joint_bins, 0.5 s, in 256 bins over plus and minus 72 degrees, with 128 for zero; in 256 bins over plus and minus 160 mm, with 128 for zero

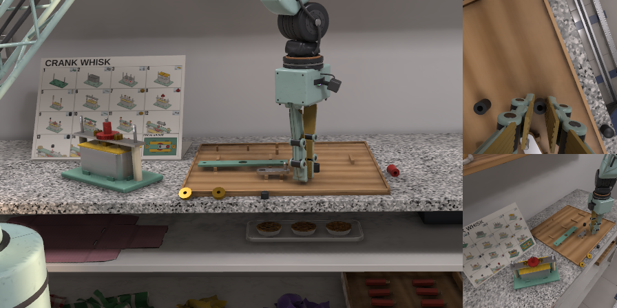R joints 95 37 103 0 40 65, -38 -763 40, 0 0 -100, -34 94 0, 18. Torso joints 49. Base. Camera -1131 209 492, 79 -55 -27, -58 -81 -3

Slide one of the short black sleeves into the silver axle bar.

122 116 133 128 135 135 0 128 128 128 128
